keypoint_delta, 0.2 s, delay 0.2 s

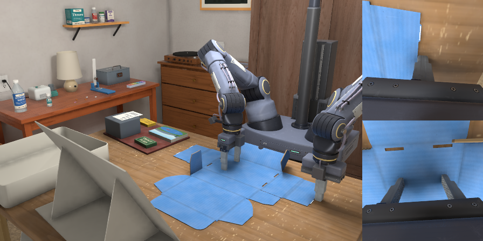R 172 555 1111, 0 100 0, 64 0 77, 75. L 406 558 884, 0 100 1, 75 0 -66, 0. Base. Camera 570, 0 33 94, 100 1 0

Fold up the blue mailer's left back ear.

R501513501497501497501501505 L496497501502499498496499504 B500500500
